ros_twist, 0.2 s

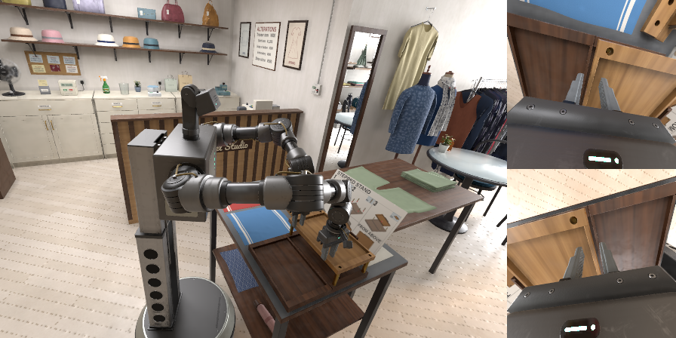R 607 -230 145, 2 0 -100, -91 -42 -2, 30. L 522 -50 145, 3 0 -100, 91 42 2, 30. Base. Camera 241 -943 854, 6 89 -45, 100 -2 8

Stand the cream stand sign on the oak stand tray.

right_twist: {linear: {x: 0.002, y: -0.001, z: 0.063}, angular: {x: 0.00, y: 0.00, z: 0.00}}
right_gripper: {position: 0.030}
left_twist: {linear: {x: 0.002, y: 0.000, z: 0.064}, angular: {x: 0.00, y: 0.00, z: 0.00}}
left_gripper: {position: 0.030}
cmd_vel: {linear: {x: 0.000, y: 0.000}, angular: {z: 0.00}}
